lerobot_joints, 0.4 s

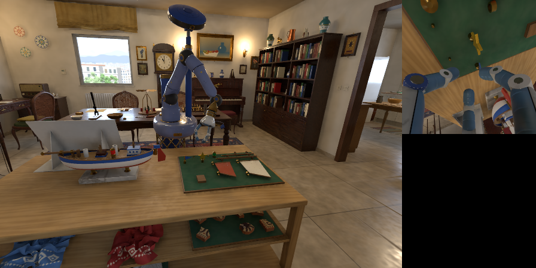R joints -27 32 14 115 -46 49 119, 445 165 134, 23 -37 -90, 65 -63 42, 34, tips 0 -25 146, 21 13 146, -22 12 146. Torso joints 576. Base. Camera 1471 -47 507, -93 19 -31, 19 98 2
{"j1.pos": -26.8, "j2.pos": 31.5, "j3.pos": 13.8, "j4.pos": 114.6, "j5.pos": -45.9, "j6.pos": 48.7, "j7.pos": 119.3, "grip.pos": 24, "thumb_x.pos": 0.0, "thumb_y.pos": -24.7, "thumb_z.pos": 146.3, "index_x.pos": 21.4, "index_y.pos": 12.9, "index_z.pos": 146.4, "middle_x.pos": -21.5, "middle_y.pos": 12.2, "middle_z.pos": 146.2, "t1.pos": 575.5, "forward.pos": 0.0, "left.pos": 0.0, "turn_left.pos": 0.0}

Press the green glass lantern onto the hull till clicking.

{"j1.pos": -40.4, "j2.pos": 38.7, "j3.pos": 12.7, "j4.pos": 109.4, "j5.pos": -49.8, "j6.pos": 50.4, "j7.pos": 134.2, "grip.pos": 24, "thumb_x.pos": 0.0, "thumb_y.pos": -24.1, "thumb_z.pos": 145.7, "index_x.pos": 21.3, "index_y.pos": 12.9, "index_z.pos": 146.5, "middle_x.pos": -21.0, "middle_y.pos": 12.1, "middle_z.pos": 146.1, "t1.pos": 575.5, "forward.pos": 0.0, "left.pos": 0.1, "turn_left.pos": 0.0}
